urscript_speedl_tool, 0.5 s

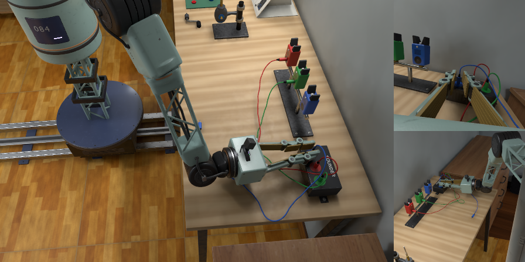R 323 838 499, 97 10 21, 21 0 -98, 22. Camera 920, -2 82 57, 100 2 0

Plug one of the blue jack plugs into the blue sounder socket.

speedl(in_tool([0.027, 0.000, 0.001, 0.00, 0.00, 0.00]), a=5)
rq_move(224)
